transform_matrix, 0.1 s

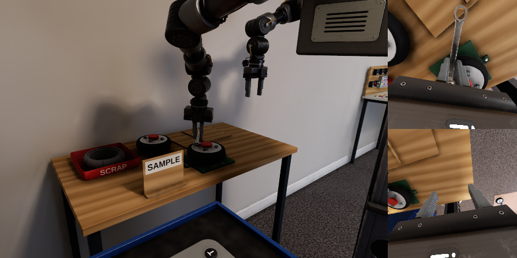R 441 -299 1066, 0 0 -100, -26 -96 0, 70. L 531 5 919, 6 -6 -100, -89 -45 -3, 14. Base. Camera -46 770 1255, 59 -75 -30, -79 -62 1
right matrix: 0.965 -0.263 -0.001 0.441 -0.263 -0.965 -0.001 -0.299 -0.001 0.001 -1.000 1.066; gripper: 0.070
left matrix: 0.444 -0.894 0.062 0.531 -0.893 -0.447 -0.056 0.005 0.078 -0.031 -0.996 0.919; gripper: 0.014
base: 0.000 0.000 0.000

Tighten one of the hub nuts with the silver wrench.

right matrix: 0.965 -0.263 0.000 0.440 -0.263 -0.965 0.000 -0.300 0.000 0.000 -1.000 1.066
left matrix: 0.395 -0.917 0.053 0.524 -0.915 -0.398 -0.064 0.001 0.080 -0.023 -0.997 0.919; gripper: 0.000
